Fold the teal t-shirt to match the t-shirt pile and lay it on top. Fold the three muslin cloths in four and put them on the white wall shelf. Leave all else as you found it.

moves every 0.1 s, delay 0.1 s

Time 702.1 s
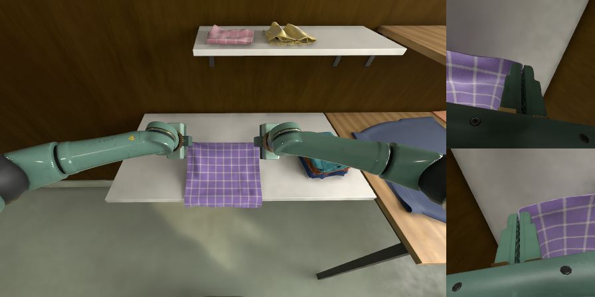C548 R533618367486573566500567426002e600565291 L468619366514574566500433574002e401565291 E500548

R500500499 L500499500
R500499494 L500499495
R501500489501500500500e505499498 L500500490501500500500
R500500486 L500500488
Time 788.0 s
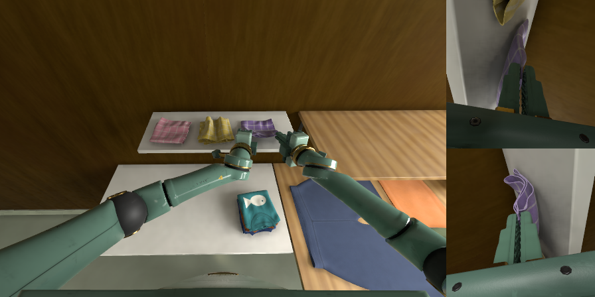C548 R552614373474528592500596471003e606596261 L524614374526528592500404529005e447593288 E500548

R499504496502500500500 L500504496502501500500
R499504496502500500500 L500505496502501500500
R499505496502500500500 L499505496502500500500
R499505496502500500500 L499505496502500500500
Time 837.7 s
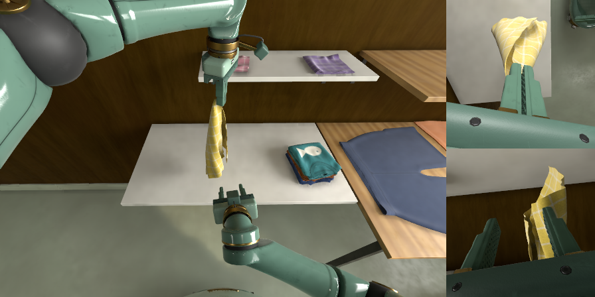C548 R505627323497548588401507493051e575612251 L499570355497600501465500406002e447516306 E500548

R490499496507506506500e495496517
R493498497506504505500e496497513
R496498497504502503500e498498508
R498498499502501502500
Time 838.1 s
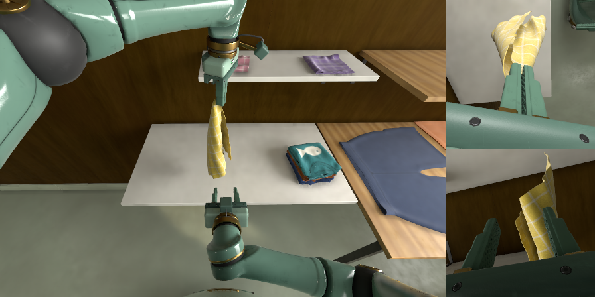C548 R502626321500540592400501500051e573611256 L499570355497600501465500406002e447516306 E500548

hold
R500500500500500500500
R500500499
R500500499
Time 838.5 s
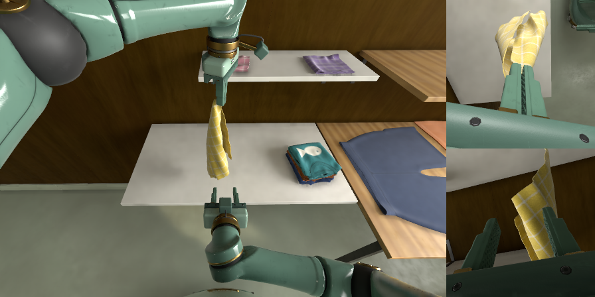C548 R502626322500539592400500500051e573611257 L499570355497600501465500406002e447516306 E500548

hold
hold
hold
hold
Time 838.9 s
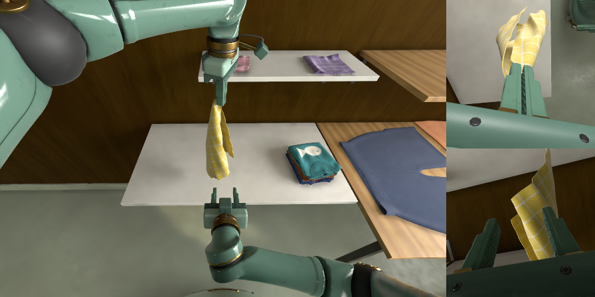C548 R502626321500539592400500500051e573611257 L499570355497600501465500406002e447516306 E500548

hold
hold
hold
hold
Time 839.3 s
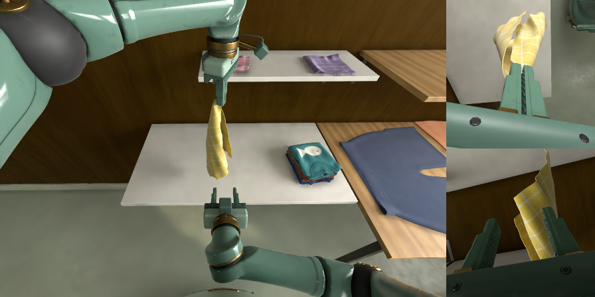C548 R502626321500539592400500500051e573611257 L499570355497600501465500406002e447516306 E500548

hold
hold
hold
hold
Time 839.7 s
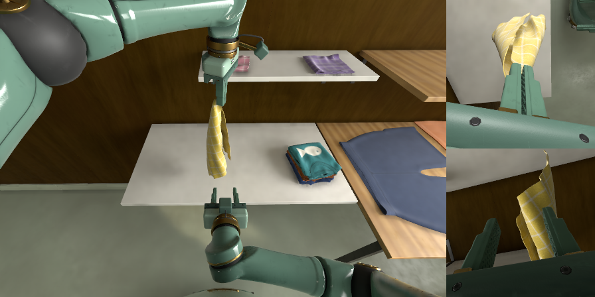C548 R502626321500539592400500500051e573611257 L499570355497600501465500406002e447516306 E500548

hold
hold
hold
hold
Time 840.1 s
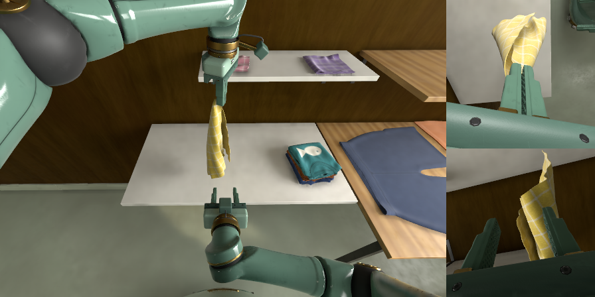C548 R502626321500539592400500500051e573611257 L499570355497600501465500406002e447516306 E500548

hold
hold
hold
hold
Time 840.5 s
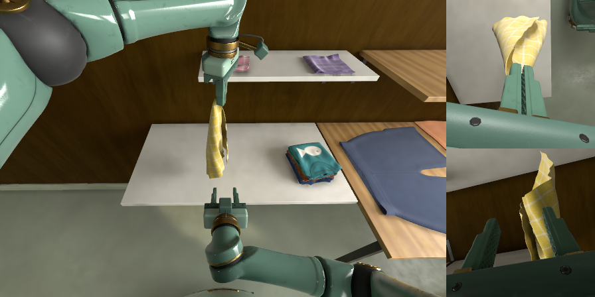C548 R502626321500539592400500500051e573611257 L499570355497600501465500406002e447516306 E500548

hold
hold
hold
hold
hold
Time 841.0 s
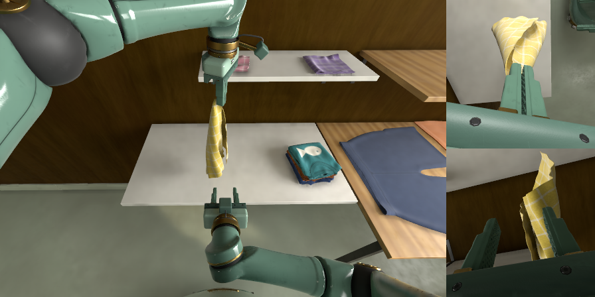C548 R502626321500539592400500500051e573611257 L499570355497600501465500406002e447516306 E500548

hold
hold
hold
hold
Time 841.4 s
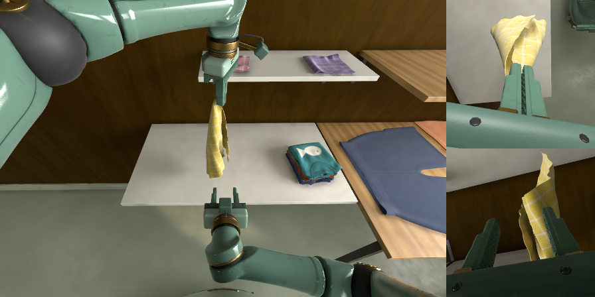C548 R502626321500539592400500500051e573611257 L499570355497600501465500406002e447516306 E500548

hold
hold
hold
hold
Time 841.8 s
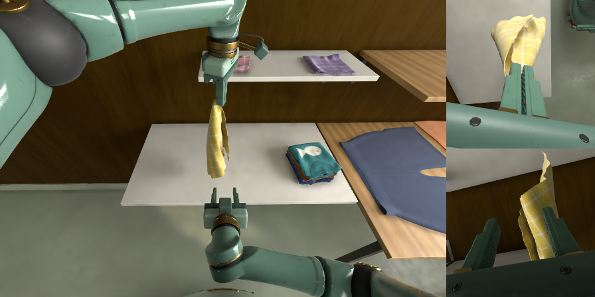C548 R502626321500539592400500500051e573611257 L499570355497600501465500406002e447516306 E500548

hold
hold
hold
hold
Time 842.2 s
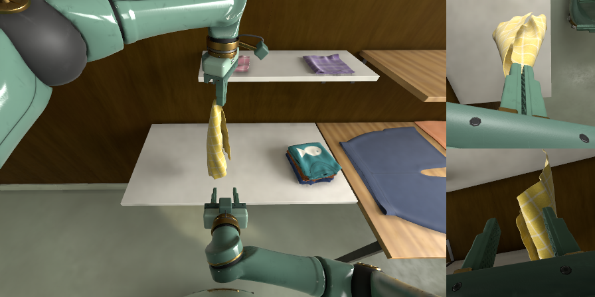C548 R502626321500539592400500500051e573611257 L499570355497600501465500406002e447516306 E500548

hold
hold
hold
hold
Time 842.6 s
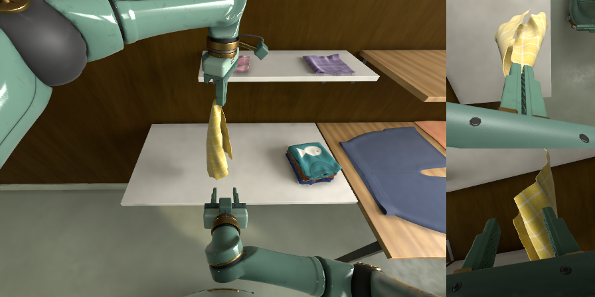C548 R502626321500539592400500500051e573611257 L499570355497600501465500406002e447516306 E500548

hold
hold
hold
R501499503502498500497
R503498508503497501492
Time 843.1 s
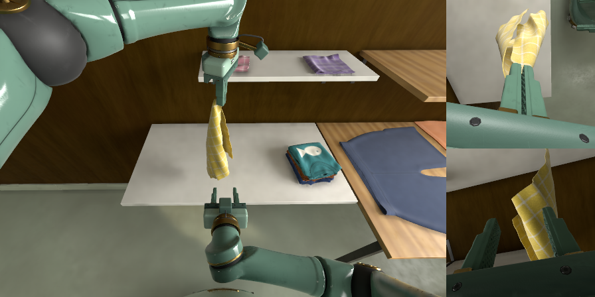C548 R502626321500539592400500500051e573611257 L499570355497600501465500406002e447516306 E500548

R504497513504495502500
R505495517505493502496
R506495518506492502500
R506495518507492502496e522484519
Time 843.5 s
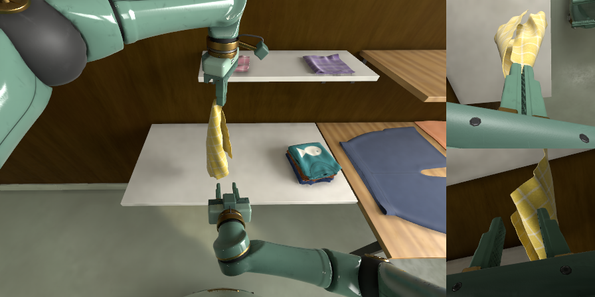C548 R503625327492533594400498492039e581607263 L499570355497600501465500406002e447516306 E500548

R506495518507492502500
R506495519506492502495
R505496518506492502500
R505496518506492502500
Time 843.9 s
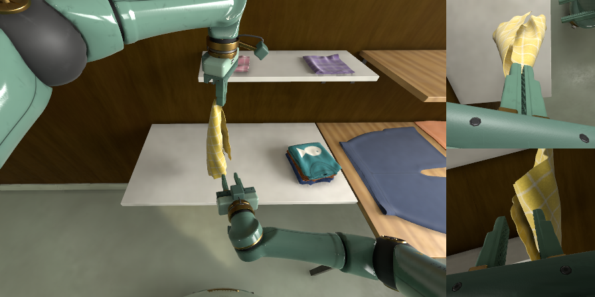C548 R506623335480523595402496481030e588600269 L499570355497600501465500406002e447516306 E500548

R505496514505494502500
R504497510504495502500
R502498505
R500499502501499500497
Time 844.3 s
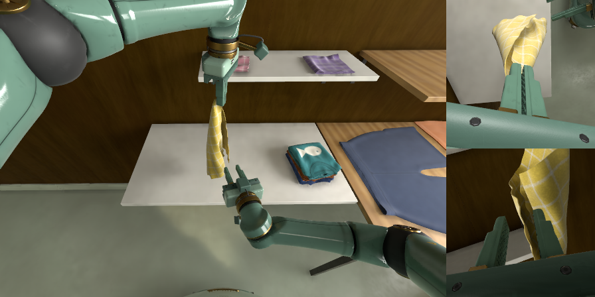C548 R508622341472516595404495472030e592597272 L499570355497600501465500406002e447516306 E500548

R500499499500500500497
hold
R500500499
hold
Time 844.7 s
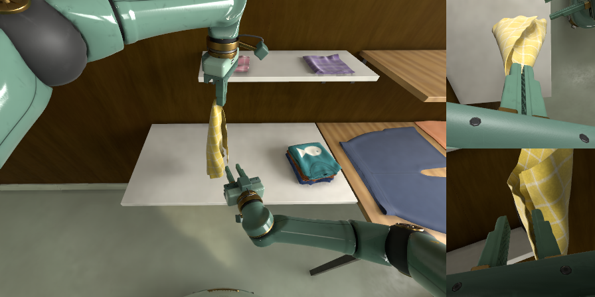C548 R508622341472516595404495472027e592597272 L499570355497600501465500406002e447516306 E500548

hold
hold
hold
hold
hold
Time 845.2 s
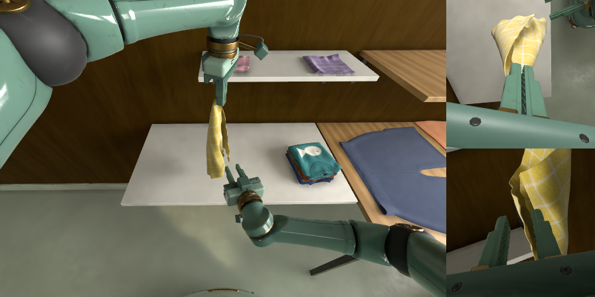C548 R508622341472516595404495472027e592597272 L499570355497600501465500406002e447516306 E500548

hold
hold
hold
hold
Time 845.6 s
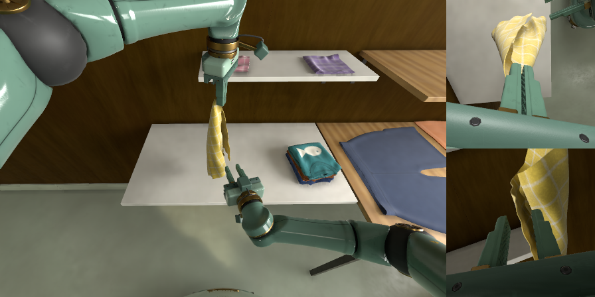C548 R508622341472516595404495472027e592597272 L499570355497600501465500406002e447516306 E500548

hold
hold
hold
hold
